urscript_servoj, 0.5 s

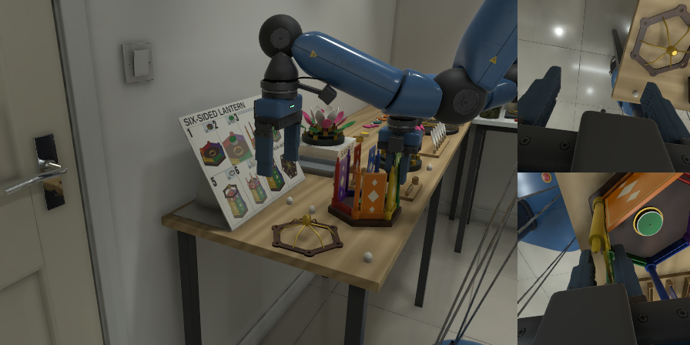R joints -46 4 93 0 -98 -43, 340 57 115, -1 -1 -100, 100 -1 -1, 24. L joints 27 18 97 0 -114 -27, 483 417 235, 0 0 -100, 0 -100 0, 94. Torso joints 832. Base. Camera 126 1092 489, 48 -81 -34, -86 -51 0
servoj([-0.8099, 0.0623, 1.6315, -0.0013, -1.7033, -0.7553]) # right
rq_move(189) # right
servoj([0.4647, 0.3090, 1.6858, -0.0001, -1.9947, -0.4647]) # left
rq_move(0) # left
set_torso([0.832])
set_base([0.000, 0.000, 0.0000])

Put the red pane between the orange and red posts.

servoj([-0.7064, 0.0831, 1.8424, -0.0017, -1.9340, -0.8590]) # right
servoj([0.4637, 0.3091, 1.6851, -0.0005, -1.9945, -0.4639]) # left
